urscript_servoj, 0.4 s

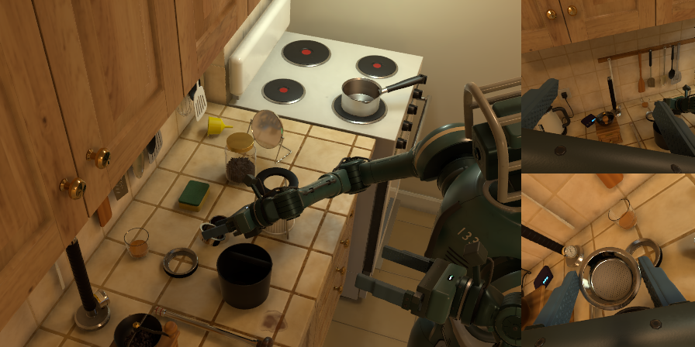R joints 40 33 -40 107 4 -77 -96, 612 -225 173, 85 -16 -51, -42 -79 -44, 69. L joints 61 64 9 131 -88 75 4, 358 243 568, 82 -57 -7, -55 -74 -39, 110. Torso joints 502. Base. Camera 591 850 1329, -6 -74 -67, -100 9 0
servoj([0.6966, 0.5768, -0.7060, 1.8588, 0.0754, -1.3459, -1.6735]) # right
rq_move(96) # right
servoj([1.0707, 1.1250, 0.1595, 2.2883, -1.5421, 1.3054, 0.0713]) # left
rq_move(0) # left
set_torso([0.502])
set_base([0.000, 0.000, 0.0000])

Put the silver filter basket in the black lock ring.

servoj([0.8497, 0.5104, -0.7724, 1.5888, 0.2385, -1.4464, -1.8900]) # right
rq_move(128) # right
servoj([1.0701, 1.1248, 0.1603, 2.2879, -1.5415, 1.3054, 0.0705]) # left
